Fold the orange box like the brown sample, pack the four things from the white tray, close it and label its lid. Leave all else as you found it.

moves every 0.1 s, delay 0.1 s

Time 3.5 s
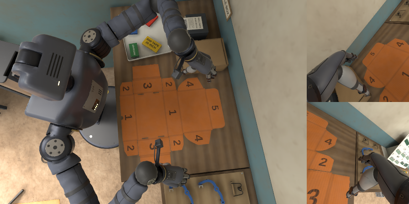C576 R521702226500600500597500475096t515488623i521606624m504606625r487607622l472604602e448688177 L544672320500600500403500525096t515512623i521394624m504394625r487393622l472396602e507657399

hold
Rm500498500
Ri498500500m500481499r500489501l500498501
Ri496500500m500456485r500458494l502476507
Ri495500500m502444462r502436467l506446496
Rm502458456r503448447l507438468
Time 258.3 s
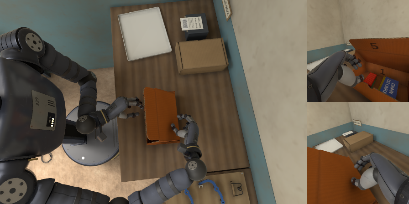C576 R526692275446569548566500575030t516525624i524570625m506570625r490541566l479539559e470674193 L484690286574567501456550425023t515472624i524434625m507434625r490460566l479460559e415715331

L500483481515510501500e531487500
L501482481514511501500e535483502
L501481482514512501500e536481502
Rt498496500 L501481482515512501500e535479501
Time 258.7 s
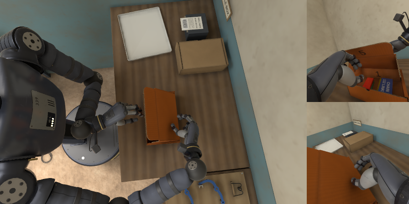C576 R526692275446569548566500575030t515525625i524570625m506570625r490541566l479539559e470674193 L484682278574567506446564446023t515472624i524434625m507434625r490460566l479460559e426710329

L501481482515511501500e533478499
Rt498495500 L501480483514511502500e527480495
L503475485513512504500e525479493
L504470489512512506500e526476492
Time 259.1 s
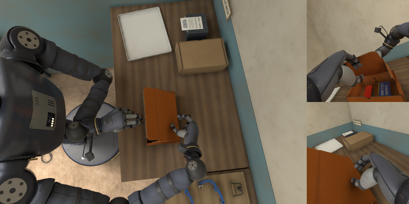C576 R526692275446569548566500575031t515524624i524570625m506570625r490541566l479539559e470674193 L484674271574567508438572471023t515472624i524434625m507434625r490460566l479460559e440701329

L505469495509510507500e519480489
L504472499506508508500e510488486
L502482500e504494490
Le501498496
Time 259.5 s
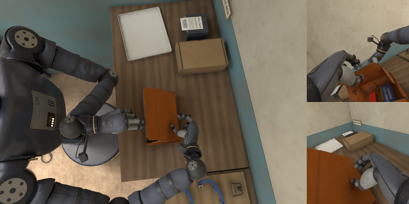C576 R526692275446569548566500575031t515524624i524570625m506570625r490541566l479539559e470674193 L486662268568573507427568491023t515472624i524434625m507434625r490460566l479460559e448693324

L500500501500500500500
Rt498496501
L500500500
Rt497496501 L501500499
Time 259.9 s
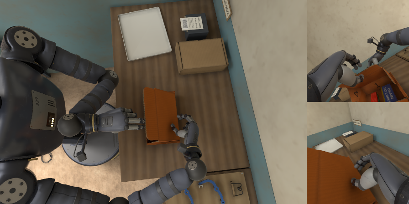C576 R526692275446569548566500575031t515524624i524570625m506570625r490541566l479539559e470674193 L486661268567574507426567492023t515472624i524434625m507434625r490460566l479460559e448693323

L507504499500501501500e504497506
L513508500499501502500e507493513
L515510501499501503500e509491515
Rt498495500 L514510501e509491515
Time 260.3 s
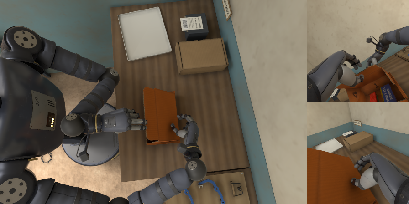C576 R526692275446569548566500575031t515524625i524570625m506570625r490541566l479539559e470674193 L489662268566575506425566493023t515472624i524434625m507434625r490460566l479460559e450691326

L512511501500500502500e509491515
L511510501500500502500e508490513
Rt498496500 L507507500e505494508
Le502498503
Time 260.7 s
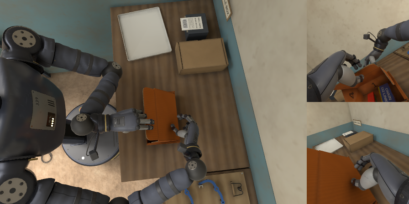C576 R526692275446569548566500575032t515523624i524570625m506570625r490541566l479539559e470674193 L494667268563577506423564493023t515472624i524434625m507434625r490460566l479460559e453687332

L500500500
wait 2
Rt499497500
Lt500495500i500505500m500504500
hold
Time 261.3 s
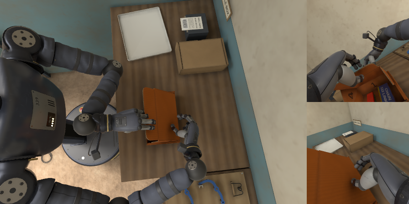C576 R526692275446569548566500575032t514523624i524570625m506570625r490541566l479539559e470674193 L495668268563577506423563493023t515472624i524434625m507434625r490460566l479460559e454687333

Lt500495500i500505500m500505500
Lt500495500i500505500m500505500
Rt499498501 Lt500496500i500505500m500505500
Lt500495500i500505500m500505500
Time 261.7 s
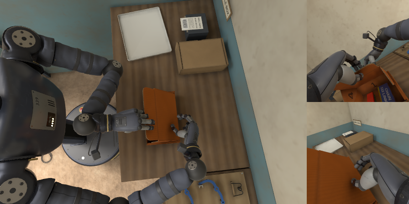C576 R526692275446569548566500575032t514523624i524570625m506570625r490541566l479539559e470674193 L495668268563577506423563493011t515466624i524440625m507440625r490460566l479460559e454687333

Rt500498501 Lt500495500i500505500m500505500
Lt500499500i500505500m500505500
Lt500501500i500505500m500505500
Lt500492497i499503498m499502498
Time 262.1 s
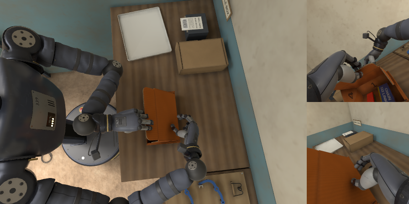C576 R526692275446569548566500575032t515523625i524570625m506570625r490541566l479539559e470674193 L495668268563577506423563493001t515462625i524446626m507446625r490460566l479460559e454687333

Lt502477490i497509495m499507495r500500497l500500498
Rt500498500 Lt504464482i496514493m499512492
Lt505464481i496516492m499515491r500500497l501500497
R499500501 Lr500500497
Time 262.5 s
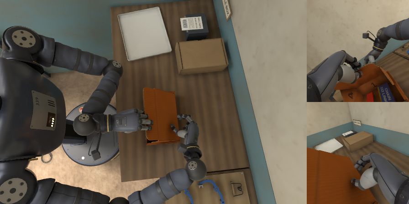C576 R526692275446569548566500575032t515523625i524570625m506570625r490541566l479539559e470674193 L495668268563577506423563493000t515460624i524447625m507447624r490460564l479460558e454687333

Li495517492r500500497l501499498
Rt500499500 Lr500500497l500500498
R504503500499501500500 Lr500500497l500500498
R513507500499501499500
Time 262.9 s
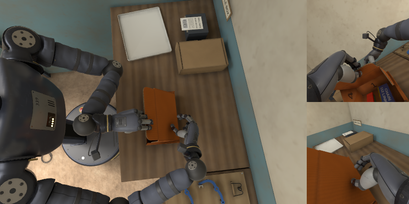C576 R526692275446569548566500575032t515523625i524570625m506570625r490541566l479539559e470674193 L495668268563577506423563493000t514459624i521447625m505447624r490460561l479460555e454687333

R520511501499501499500t499500500 Lt507467482i498518491r500499497l500499498
R524514501499501499500t500501500
R523516500498501498500
R518519500498501498500t500501500 Lt505466481i495516491r499499499l500499499
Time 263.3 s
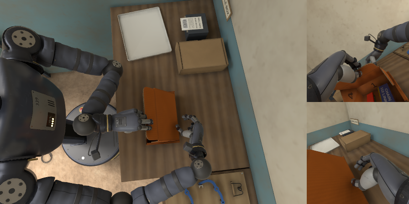C576 R533697275447570548567500574033t515522625i524570625m506570625r490541566l479539559e473672199 L495667268563577506423563493000t515459624i524448625m505447624r490459558l479459552e454687333

R511520500498501498500
R503521500498500498500
R499520500499500498500e497504499 Li493516492r500499499l500500499
R497516500499500498500e497505497
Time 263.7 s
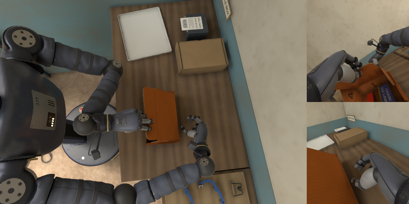C576 R538705275450573546568500574032t515523624i524570625m506570625r490541566l479539559e474672205 L495667268563577506423563493000t515459624i527448624m505447624r490459557l478458552e454687333

R496510499e496505496
R495505499
R496502499
hold
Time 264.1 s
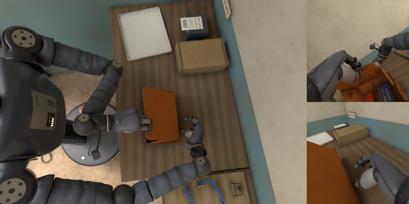C576 R537710275451574545568500574032t515523624i524570625m506570625r490541566l479539559e473674203 L495667268563577506423563493000t514459624i524447625m505447624r490458556l478458551e454687333

hold
hold
L497503500500500494500
L494505499501500488500
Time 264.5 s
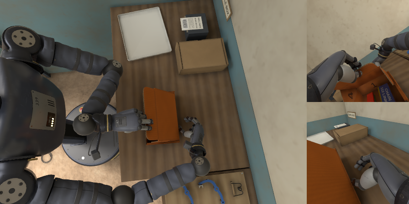C576 R536711275451574546568500573032t515523624i524570625m506570625r490541566l479539559e472675203 L495667268564577506424564493000t514459623i524447625m505447624r490458556l478458551e454687333

L493507499502500485500t505467482i495518491r500499500e492510510
L493508499501500484500e487516509
L493508499501500484500e484518508
L494507500501500485500e483518508
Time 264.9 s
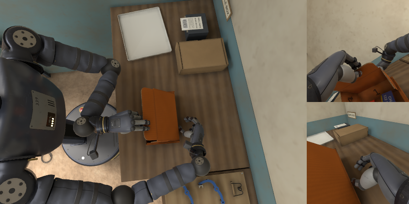C576 R536710275451574546568500574032t515523624i524570625m506570625r490541566l479539559e472675203 L492670268579561507440580494000t514458623i523447625m505447624r490457556l478458551e451691336

L495506500501500486500e483517507
L497505500501500487500e484514506
L498504500502500488500e490508507
L498504500501500488500t505469483i496519491m500517490
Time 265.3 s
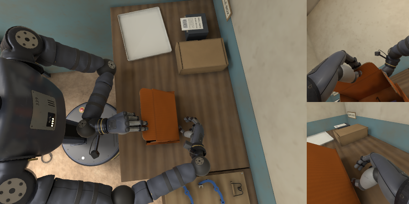C576 R536710275451574546568500574032t515523624i524570625m506570625r490541566l479539559e472675203 L491671268590543508457590496000t514458623i523446625m505446625r490457556l478458551e444698339

L498504500501500488500
L499504500501500489500
L500504500501500490500
L501505500501500490500
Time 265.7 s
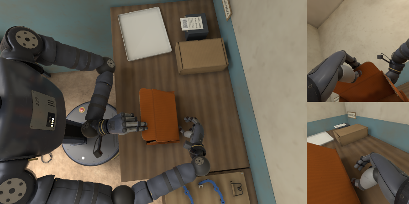C576 R536710275451574546568500574032t515523624i524570625m506570625r490541566l479539559e472675203 L490672268596528509472596497000t514457623i522446625m506446625r490457556l478458551e442698342

L502505500501500490500
L502505500501500491500t505470484i497521490m499518489
L503505501501500491500
L503506501501500491500
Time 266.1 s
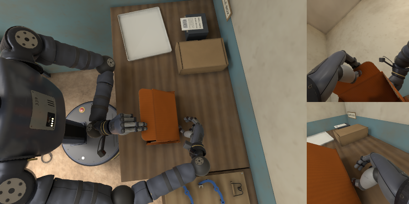C576 R536710275451574546568500573031t515524624i524570625m506570625r490541566l479539559e472675203 L490673267599514509486599499000t514457623i523445626m506445625r490457556l478458551e442698344

Rt501499500 L503507501501500493500e503497501
L503508500500500495500
L504508500500499496500
L505509501501499496500t505471485m499519488e494505500
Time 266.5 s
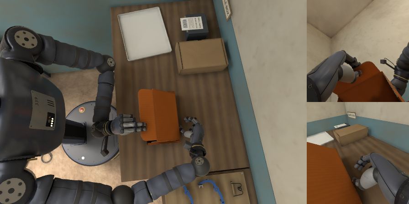C576 R536710275451574545568500574029t514526624i524570625m506570625r490541566l479539559e473674203 L490675267600504508496600499000t514457623i523445626m506445625r490457556l478458551e443698345

Rt503496501 L505509501501500496500e492507501
Rt503495501 L505510501501500497500e492506501
Rt504494501 L506510501
Rt504492501 L507511501
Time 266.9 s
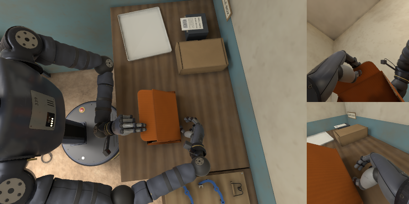C576 R536710275451574545568500574027t513528623i524570625m506570625r490541566l479539559e473674203 L490677267600498508502600499000t515456623i524445626m506445625r490457556l478458551e440700344

Rt505492501 L508512501t504473486i495522489
Rt506490502 L509512501
Rt506489502 L509512502
Rt507488502 L509512502
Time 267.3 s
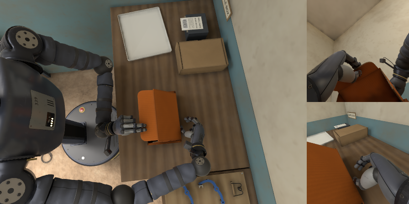C576 R537710275451574545568500574027t513528623i524570625m506570625r490541566l479539559e473674203 L490680267600497508503600500000t515457623i524446626m506445624r490457556l478458551e439701344

L508511501500499501500
Rt507488502 L507509501t505470484m498517490
Rt507487502 L505506501
Rt508487502 L505504501
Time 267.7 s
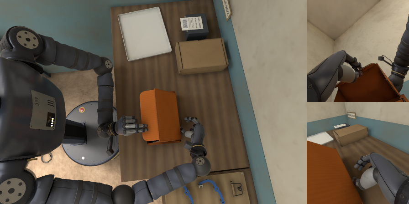C576 R537710275451574546568499574028t513527624i524570625m506570625r490541566l479539559e473674203 L491683268600497509503600500000t515459624i524447625m507446624r490457556l478458551e438701344

Rt508486502
hold
Rt508486501 Lt501487494i500501500m500501500l501500500
Rt509485501 Lt498517501i500501500
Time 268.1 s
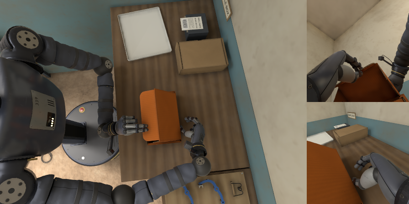C576 R537710275451575546568499574029t514526624i524570625m506570625r490541566l479539559e473674203 L492684268600497509503600499000t515460624i524447625m507446624r490457556l478458551e438701344

Lt496528502i500501500
Rt508486501 Lt494537502m500501500
Rt507488501 L502501501t495533499
Lt496523497
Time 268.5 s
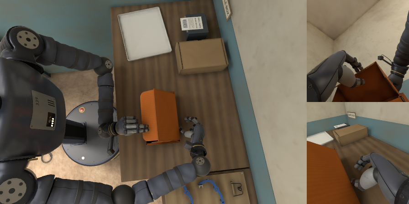C576 R537711275451574545568499574033t516521624i524570625m506570625r490541566l479539559e473674203 L492684268600498509502600500029t511490626i524446625m507446624r490457556l479458551e438701344

Rt506490501 Lt498516497
Rt506491501 Li499502499
Rt505492501 Lt500504499
R498500500t505493501
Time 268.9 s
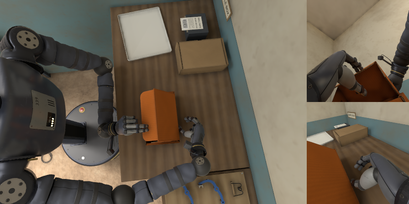C576 R537710275451574546568499574035t516520625i524570625m506570625r490541566l479539559e473674203 L492684268600498509502600500049t508510623i524446625m508446624r490457556l479458551e438701344

Rt505494500
hold
Rt504495500
hold
R498500500t503495501 L502503501500500507500
R497500500t503496501 L501504500499500513500
R497500500 L500505500499499515500
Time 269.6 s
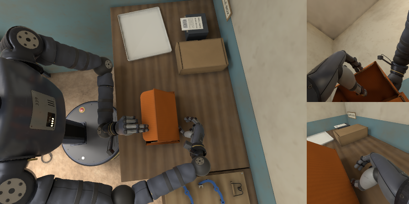C576 R537711275451574546568500574034t516521625i524570625m506570625r490541566l479539559e473674203 L492684268600501508499600500049t508510623i524446625m508445624r490457556l479458551e438702344

R496500500t503496500 L500506500499499516500
R497497500499500499500t503496500 L501506500499500516500e496503499
R497494501497500498500 L501506500498500516500i500501500e498502499
R498492501497501497500 L503505500498500516500
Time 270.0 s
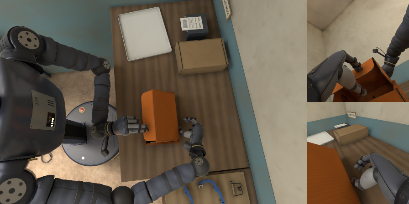C576 R536710274451575545568500574032t515523624i524570625m506570625r490541566l479539559e472675202 L491687267597523509478597498049t508510623i523447625m508445624r490457556l479458551e435704344

R498492500497501497500t504495501 L505506500499500517500
R499492500497500497500 L506506500499500518500
R499491501497500497500 L505506500499500517500
R498491501498500498500 L504504501499500511500
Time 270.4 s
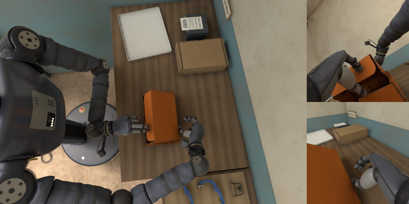C576 R536707275455579542568500574031t515524624i524570625m506570625r490541566l479539559e472673199 L492690267589544508456590496048t508510623i523447625m507446624r490457556l479458551e434705343

R497492500 L503503501
R493491499
R488489499 Li500499500
R484488499t505494501 L501502501
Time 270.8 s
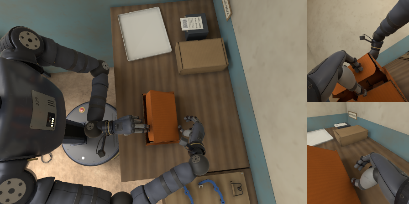C576 R535704274457581540568499574030t515525624i524570625m506570625r490541566l479539559e472672197 L493691267585552507448585495048t508510623i523449625m507446624r490457556l479458551e433705342

R484490498
R485490499t501495501 L502503501
R487491499 L502503501
R490495500t500494501 L501506501
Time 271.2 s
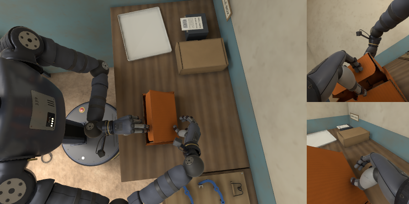C576 R529698274457581540568499573031t518524625i524570625m506570625r490541566l479539559e470673192 L492691267585552507448585495048t508510623i523448624m507446624r490457556l479458551e433705342

R494500500t499495500 L499510501500499502500
R495502500t499495500 L499512501500499503500
R496503500t499495500 L499511501
R496503500t499495501 L499511500500500502500e499500502
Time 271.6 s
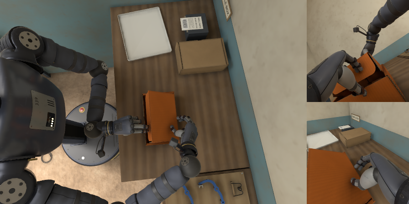C576 R526697274457581540568500574031t517524624i524570625m506570625r490541566l479539559e468673189 L491694267584554507446584495048t508510623i523449624m507446624r490457556l479458551e431706342

R497503500t499495501 L499511500500500502500
R497503499500501499500 L500510500500500502500
R496503498501502499500 L501509501500500503500
R496503498502502499500 L501508501
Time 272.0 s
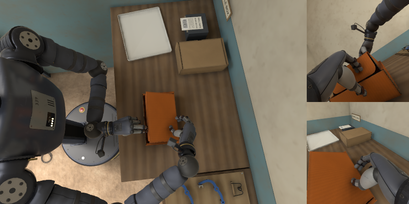C576 R524697274457581540568499573031t515524624i524570625m506570625r490541566l479539559e467674188 L490698267583555507445583495047t508510623i523449624m507447624r490457556l479458551e430707342

R496504499502502498500 L501509501500500502500i500499500
R497504500502502498500 L501509501500500503500
R497504500502502499500t500494501 L502508501i501499501
R497504500 L503505501
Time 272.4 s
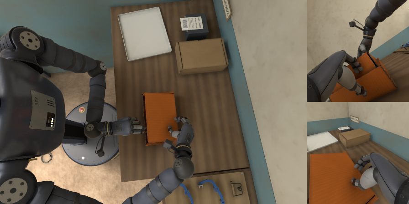C576 R523698273461581544570495571030t515524624i524570625m506570625r490541566l479539559e465675185 L489702267582557507443582495046t508510623i523449624m507449623r490457556l479458551e429708343

Rt500493501
R500503500500500500500 L504502501
Li500498500
L503501501500499502500
R498504500501501500500t500492501 L499498501500500504500
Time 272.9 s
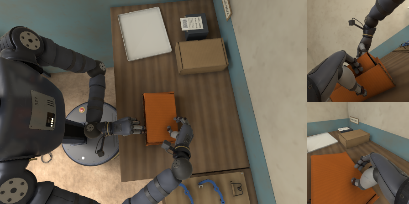C576 R522698273462581545571494570030t515525624i524570625m506570625r490541566l479539559e464676184 L489703267581558507442582495046t508510623i523449624m507450623r490457556l479458551e428708343

R497504500501502499500 L495495502499500506500
R495505500501502499500 L492493502499500508500m500497501
R494506500501501499500 L490492502499500509500
R495507500501501499500 L493485505499500511500e504499496
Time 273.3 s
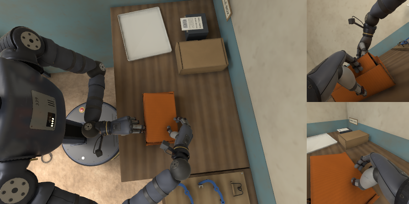C576 R522698273463580547572493569031t516524624i524570625m506570625r490541566l479539559e463677183 L487701268577564507436577494048t508510623i523448624m507447624r490457556l479458551e428708342

R497507500501501499500t497493500 L498479509499500514500
R498507500501501499500 L501476510499500516500t500501500
R498507500t497493500e497501496 L502478510498500517500
R498506499501501499500 L508485513499500517500
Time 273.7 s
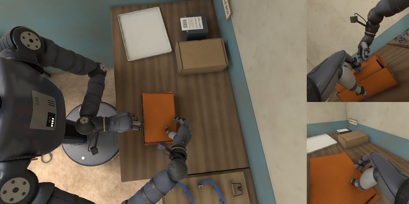C576 R521699273465580549573491568032t517523624i524570625m506570625r490541566l479539559e461678182 L485694271563578505423563493048t508510623i523448624m507447624r490457556l479458551e430708339

R498506499t496493501 L516493515499500516500
R498507500 L520498517499500516500
R498507500500501500500 L519501515499500515500
Rt496493501 L512510509499500510500e502498504
